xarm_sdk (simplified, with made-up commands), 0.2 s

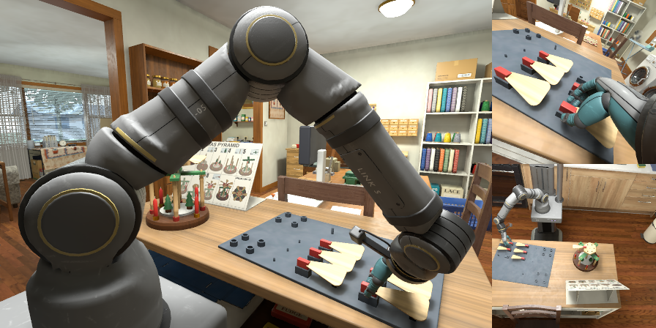R 423 -256 879, 6 41 -91, 99 -15 0, 22, tips 13 22 105, 20 57 105, 5 56 105. Base. Camera -77 -289 1190, 83 53 -16, 54 -84 0
arm.set_servo_cartesian([423.0, -256.3, 879.2, -180.0, -24.7, 81.4])
arm.set_gripper_position(230)
arm.move_thumb(12.7, 22.1, 104.6)
arm.move_index(20.3, 56.7, 105.1)
arm.move_middle(5.1, 56.4, 105.0)
base.move(0.0, 0.0, 0.0)

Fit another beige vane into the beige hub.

arm.set_servo_cartesian([423.0, -256.4, 879.0, -180.0, -24.7, 81.4])
arm.set_gripper_position(210)
arm.move_thumb(12.7, 25.1, 104.6)
arm.move_index(20.3, 54.8, 105.1)
arm.move_middle(5.1, 53.9, 105.0)
base.move(0.0, 0.1, 0.0)
